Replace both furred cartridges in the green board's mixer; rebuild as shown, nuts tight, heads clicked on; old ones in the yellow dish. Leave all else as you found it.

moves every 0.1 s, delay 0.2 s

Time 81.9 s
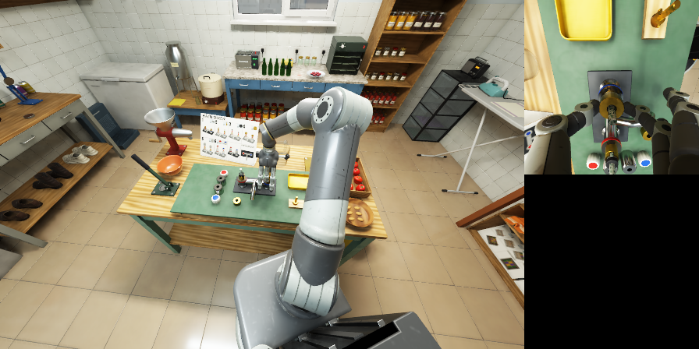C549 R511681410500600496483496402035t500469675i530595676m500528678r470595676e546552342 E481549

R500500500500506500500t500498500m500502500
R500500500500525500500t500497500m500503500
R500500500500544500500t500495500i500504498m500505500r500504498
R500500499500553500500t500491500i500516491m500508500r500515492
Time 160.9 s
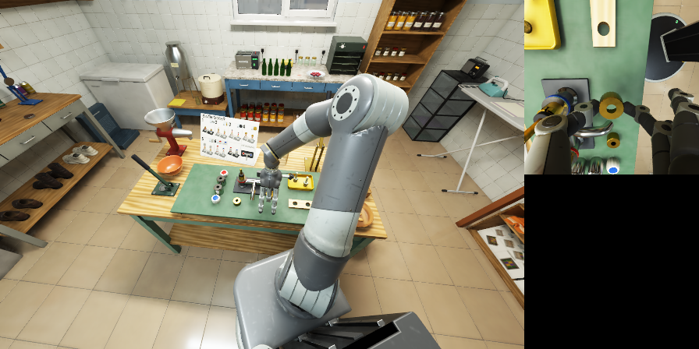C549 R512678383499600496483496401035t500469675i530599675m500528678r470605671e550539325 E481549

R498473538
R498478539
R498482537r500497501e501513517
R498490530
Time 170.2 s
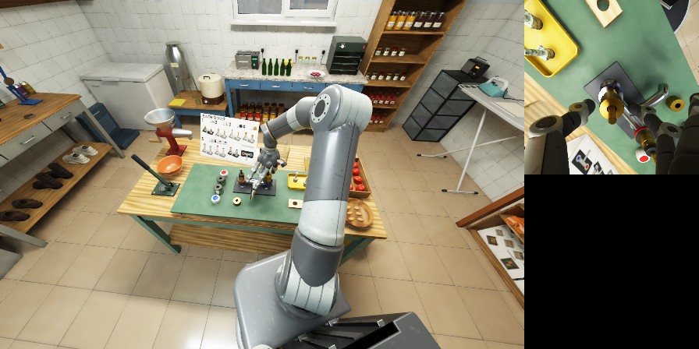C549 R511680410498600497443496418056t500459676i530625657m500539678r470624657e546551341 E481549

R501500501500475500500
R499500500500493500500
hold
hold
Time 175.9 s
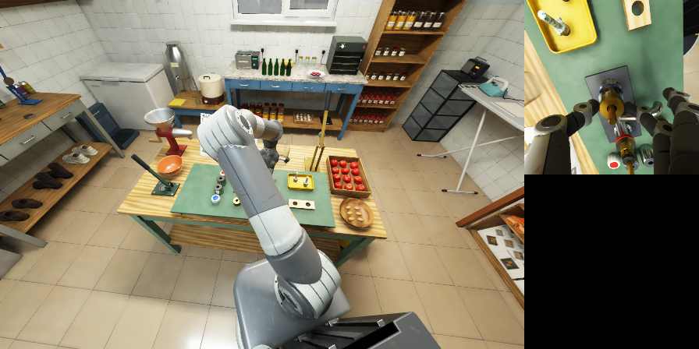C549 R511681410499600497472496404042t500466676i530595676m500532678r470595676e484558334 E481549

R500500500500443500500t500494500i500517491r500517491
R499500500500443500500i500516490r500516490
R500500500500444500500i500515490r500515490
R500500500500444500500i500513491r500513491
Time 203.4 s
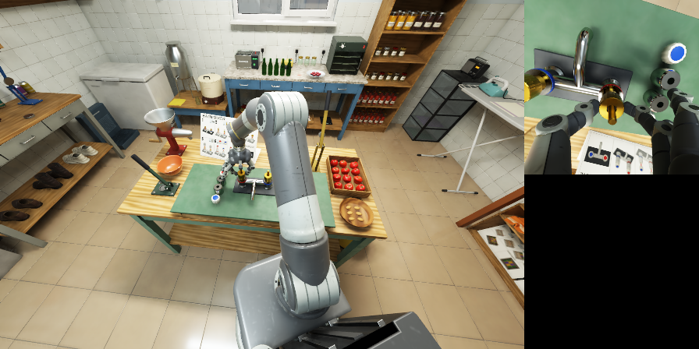C549 R473681414496600501401496513036t500469676i530600674m500528678r470602673e511553343 E481549

R500500500500553500500i500496502
R499500500501554500500r500497501
R500500500501554500500
R500499500500554500500
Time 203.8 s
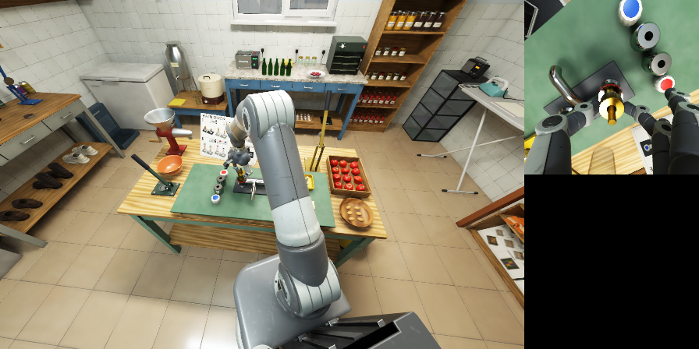C549 R473681414498600503442496581036t500469676i530596676m500528678r470597676e503551339 E481549

R500500500500554500500
R500500500501554500500
R500499500501555500500
R500500500500556500500e474507492
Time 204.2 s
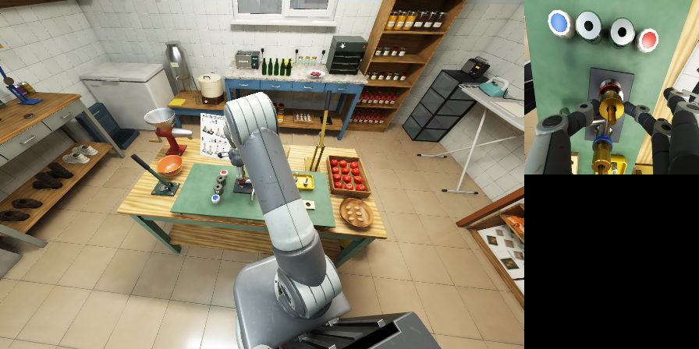C549 R473681414501600504521496598036t500469676i530596676m500528678r470595676e494552335 E481549

R500500500500557500500
R500500500500557500500
R500500500500556500500
R500499500500556499500
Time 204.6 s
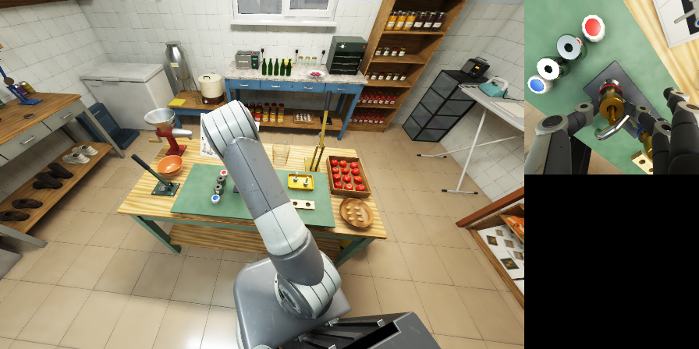C549 R473681414503600502589496546036t500469676i530596676m500528678r470595676e483556332 E481549

R500499500500557499500
R500500500501557500500
R501500500501556500500
R501499500500556500500
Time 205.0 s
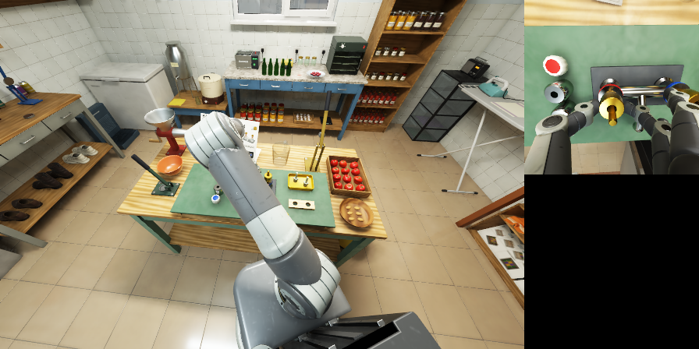C549 R473681414504600499592496461036t500469676i530596676m500528678r470595676e474562330 E481549

R500499500500557500500
R500500500500557500500
R500500499500556500500
R500499499500553500500
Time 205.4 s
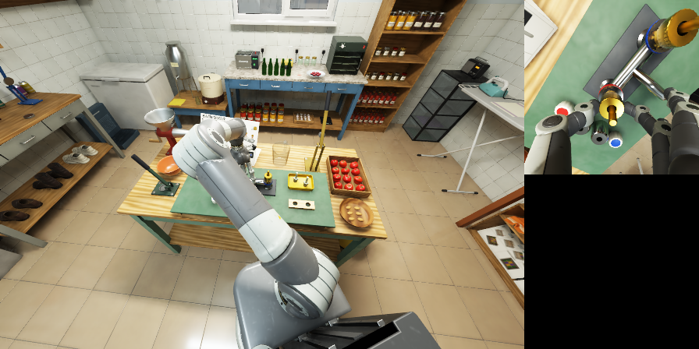C549 R473681414501600496529496404036t500469676i530596676m500528678r470595676e466569328 E481549

R500499499500535500500
hold
R500499500500501500500
hold
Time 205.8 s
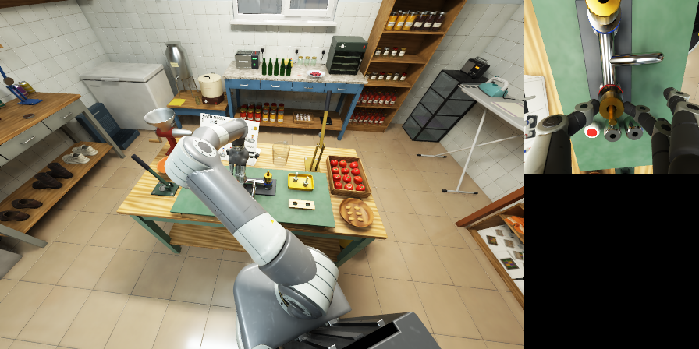C549 R473681414499600497476496403036t500469676i530596676m500528678r470595676e461573326 E481549

hold
hold
R500499500500499500500t500511497m500483495
R500499500500498500500t500501500m500498500
R500499500500498500500t500499500m500501500
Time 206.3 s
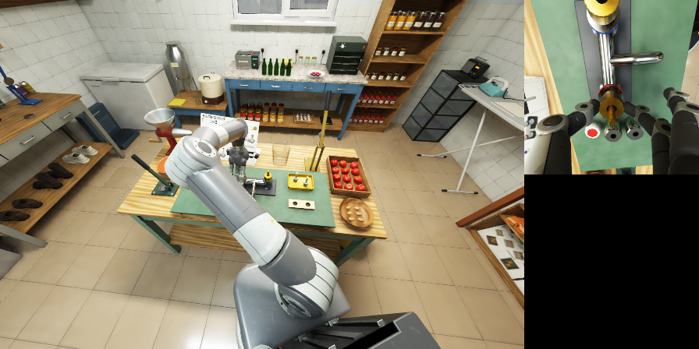C549 R473681414499600497477496403036t500469676i530596676m500528678r470595676e461573326 E481549

R500500499500494500500t500497500m500502500
R500500499500474500500t500496500m500503500
R500500500500454499500t500493500i500507497m500507500r500507497
R500499501500445500500t500491499i500517490m500508499r500516491
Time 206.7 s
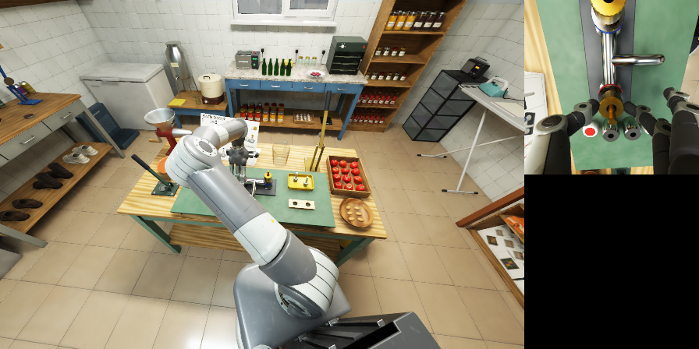C549 R473681414500600496496496400042t500466676i530596676m500531679r470595676e463571327 E481549

R500499500499443500500t500494499i500521487r500519489
R501499500500443500500t500497500i500519487m500503500r500516490
R500500499500444500500i500514490m500501500r500514489
R500500499500444500500i500508493r500510492
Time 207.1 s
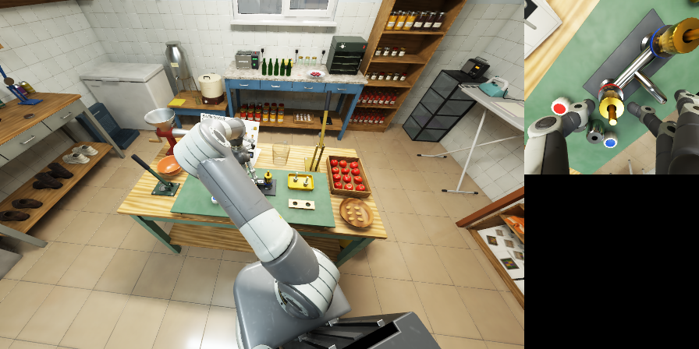C549 R473681414503600497574496432056t500459676i530615665m500538678r470614666e471564329 E481549

R500500500500444500500t500501500i500504496r500507494
R500499500500444500500i500503497
R500499500500444500500r500502498
R500500499500444500500i500505496
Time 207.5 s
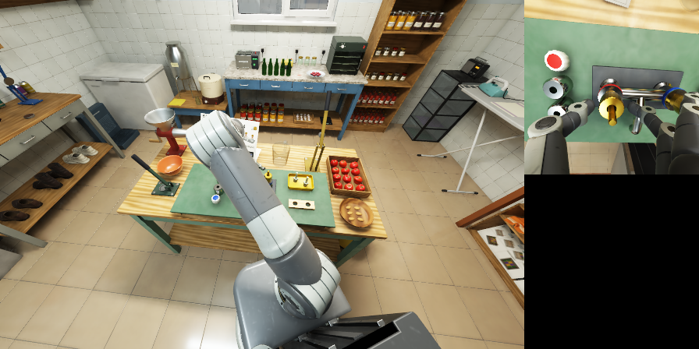C549 R473681414504600501599496513056t500459676i530620661m500538678r470623658e479558331 E481549

R501500499500444500500i500505496
R501499500500444500500
R501499500499444500500i500501499
R500500500499445500500i500501499
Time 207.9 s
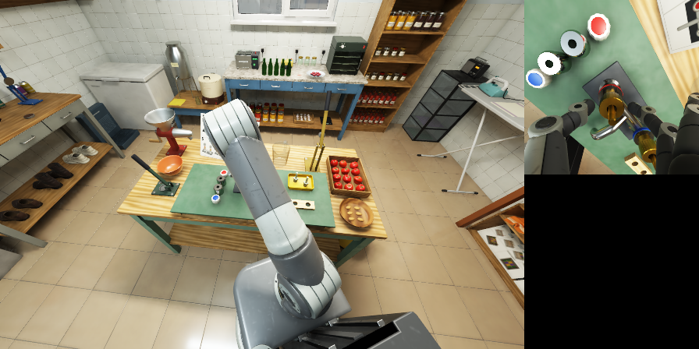C549 R473681414502600504553495584056t500459676i530624658m500538678r470625657e489553333 E481549

R500500500500446500500
R500500500500447500500i500502498
R501500500499447500500
R501500501499447500500
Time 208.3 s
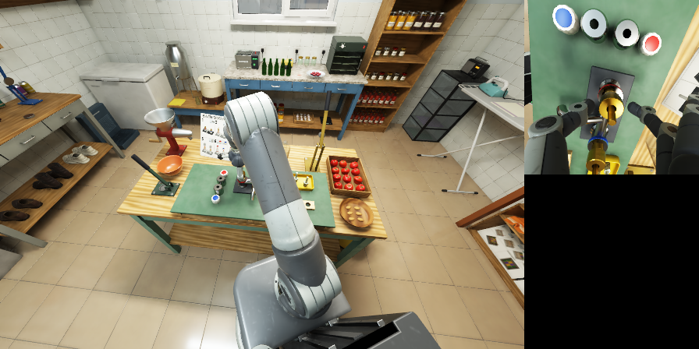C549 R473681414499600504472496596056t500459676i530623658m500538678r470625657e499551337 E481549

R501500500500447500500
R500500500500446500500
R500500500499446500500i500503497
R500500500499447500500
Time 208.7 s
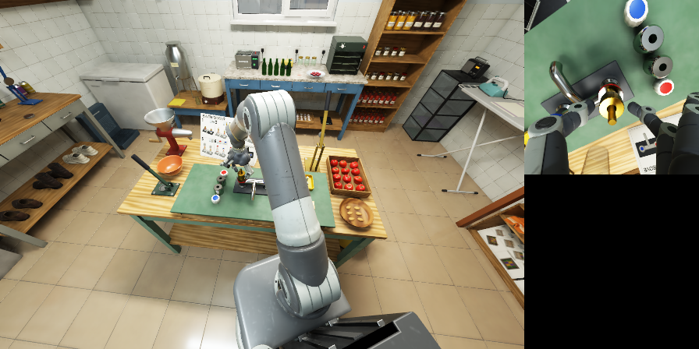C549 R473681414497600502410496544056t500459676i530623659m500538678r470625657e508552341 E481549

R500500500500447500500
R500500500500446500500
R500500500499446500500
R500500501499447500500
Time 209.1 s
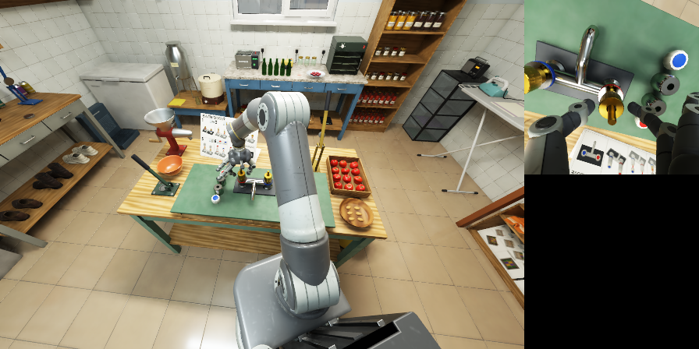C549 R473681414497600499407497463056t500459676i530622659m500538678r470625657e516554345 E481549

R500500501500447500500
R500500500500447500500
R499500500500446500500
R500500500500453500500
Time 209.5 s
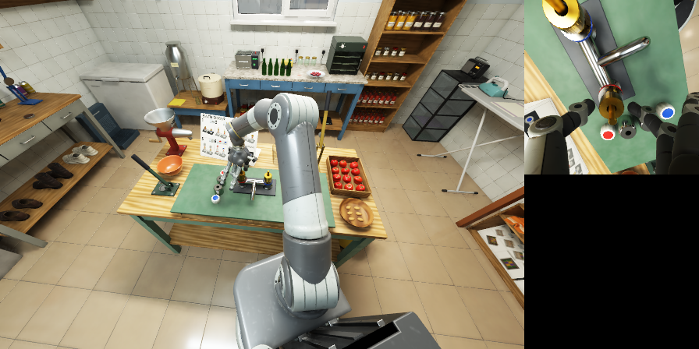C549 R474681414499600496475496403056t500459676i530622659m500538678r470625657e521557349 E481549

R500501499500475500500
R500500500500493500500
hold
R500500500
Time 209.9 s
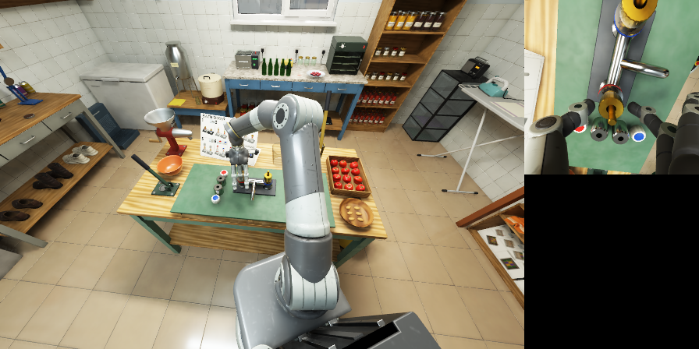C549 R473681414500600496508496400056t500459676i530622659m500538678r470625657e524559350 E481549

Rt500505500i500502498m500495500
hold
Rt500505500
Rt500505500m500495500
Rt500505500m500495500
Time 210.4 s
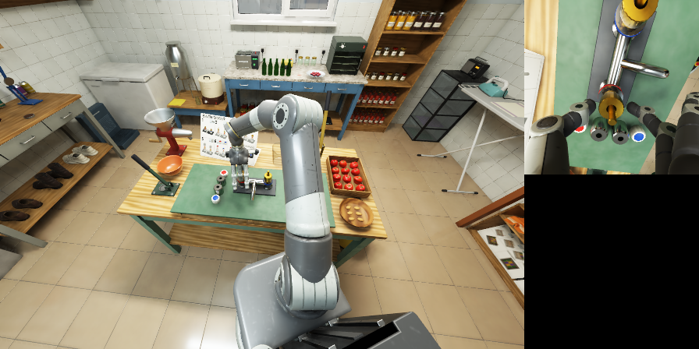C549 R473681414501600496508496400049t500462676i530622660m500535678r470625657e524559350 E481549

Rt500505500m500495500
Rt500505500m500495500
Rt500502500m500499500
Rt500509497i500501499m500486496r500496504
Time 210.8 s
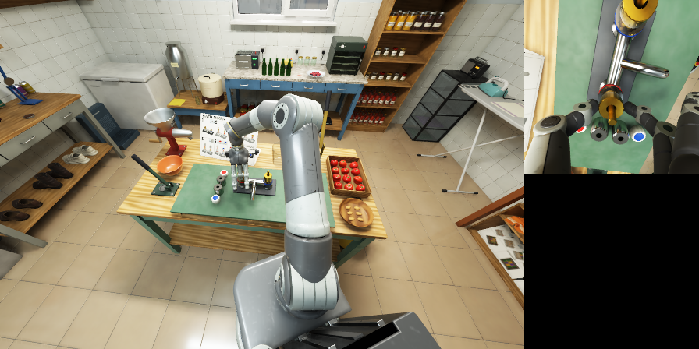C549 R473681414501600497508496400039t500467676i530621660m500530678r470625657e524559350 E481549

Rt500517494i500497502m500475491r500493506
R500500500500507500500t500522492i500494505m500468487r500493506
R500499500500527500500i500493506r500492506
R500499500500546500500t500521493i500495504m500468488r500492506
R500499499500552500500i500495503r500492506
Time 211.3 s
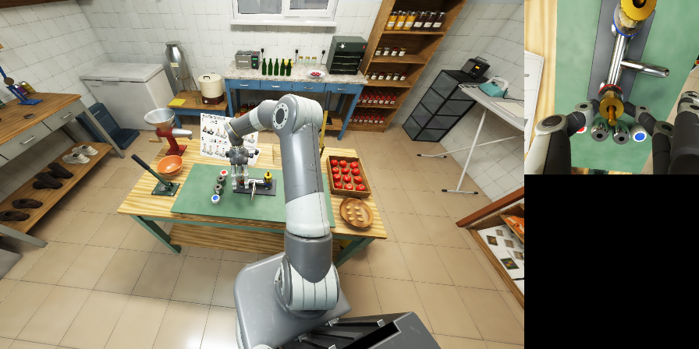C549 R473681414500600496489496401035t500469675i530614666m500528677r470618663e523558349 E481549

R500499499500552500500i500496503r500492505
R500499500500552500500m500469488r500492505
R500499500500552500500r500492505
R500499499501552500500i500501499r500492505
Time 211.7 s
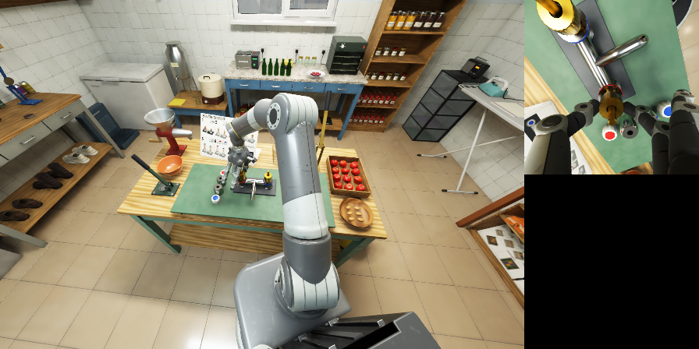C549 R473681414497600497427496432035t500469675i530607671m500528677r470609669e518556347 E481549

R500499499501551500500r500492504
R500499500500551500500e482494490
R500499500500552500500
R500499500500552500500r500496501
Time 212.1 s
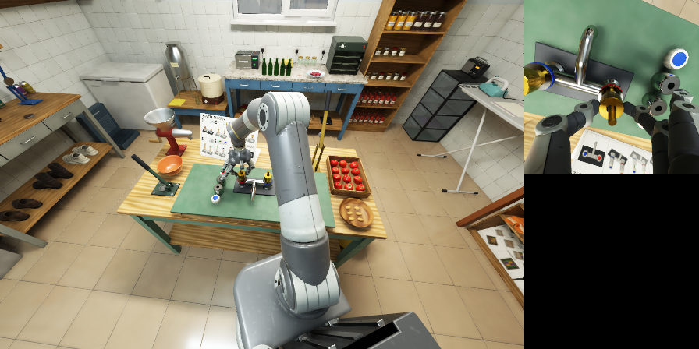C549 R473681414496600500400496504035t500469675i530605672m500528677r470599674e511553343 E481549

R500499500500553500500
R500499500500554500500
R499499500501554500500
R500499500501554500500
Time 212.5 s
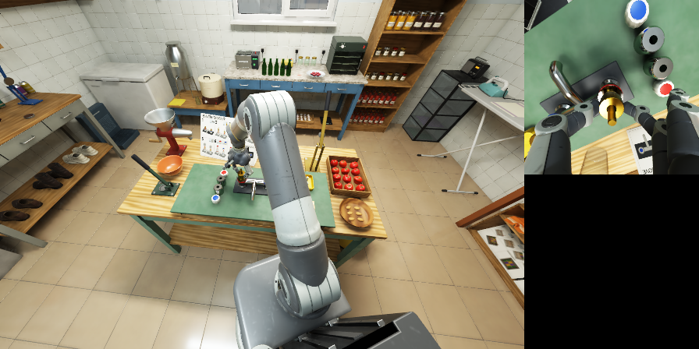C549 R473681414497600503435496576035t500469675i530604673m500528677r470594676e503552339 E481549

R500499500500554500500
R500499500500554500500
R500499500500555500500
R500499500500556500500
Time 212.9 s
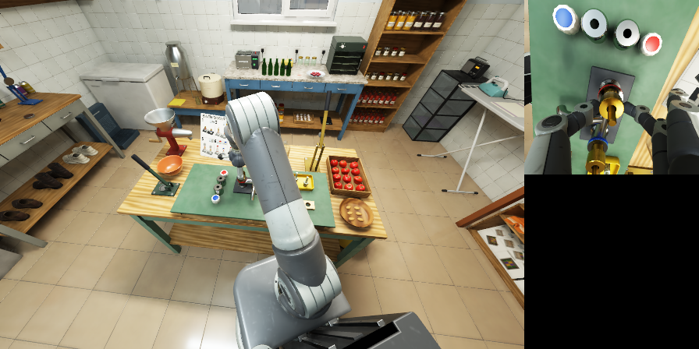C549 R473681414500600504513496599035t500469675i530604673m500528678r470594676e493553335 E481549

R500499500500556500500
R500499500500557499500
R500499500500557499500
R500499500500557500500
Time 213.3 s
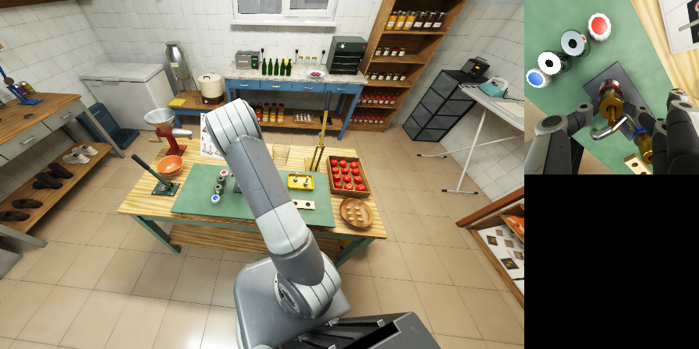C549 R473681414503600502584496554035t500469675i530603673m500528678r470594676e483556332 E481549

R500499500501557500500
R500499500501557500500
R500499500500556500500
R500499500500556500500
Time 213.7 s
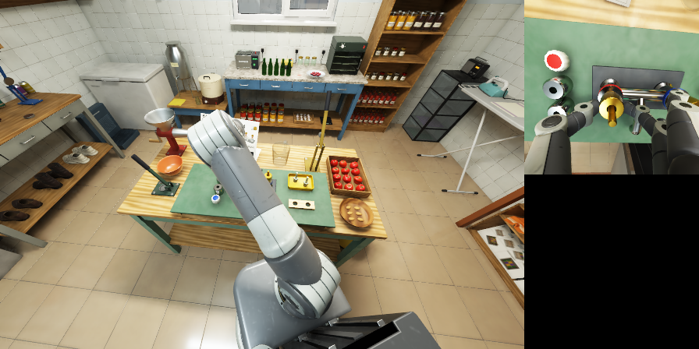C549 R473682414504600499595496469035t500469675i530603673m500528678r470594676e474562330 E481549

R500499500500557500500
R500499500500557500500
R500499500500556500500
R500499500500552500500
